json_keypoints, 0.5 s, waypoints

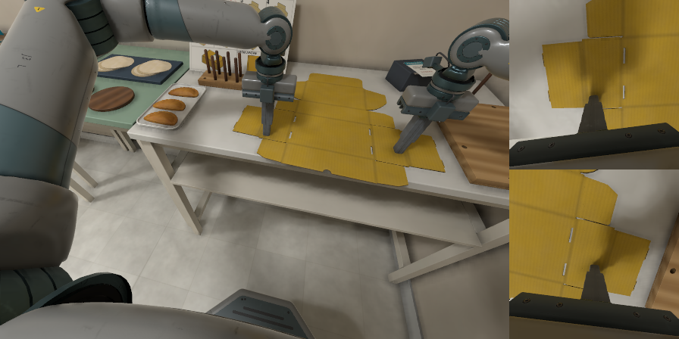R 615 -286 15, 0 0 -100, 3 -100 0, 0. L 605 90 15, 1 0 -100, 3 -100 0, 0. Base. Camera 128 17 409, 62 15 -77, 23 -97 0
{"right": {"points": [614.9, -286.7, 135.0, 614.5, -276.2, 15.1, 615.2, -296.2, 15.0]}, "left": {"points": [603.1, 90.1, 135.1, 605.1, 80.0, 15.2, 604.4, 100.0, 15.1]}, "base": [0.0, 0.0, 0.000]}

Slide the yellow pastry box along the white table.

{"right": {"points": [618.1, -286.8, 129.9, 618.0, -276.2, 9.9, 618.9, -296.1, 9.8]}, "left": {"points": [598.3, 91.5, 129.3, 599.2, 81.3, 9.3, 598.2, 101.3, 9.3]}, "base": [-0.1, 0.0, 0.000]}
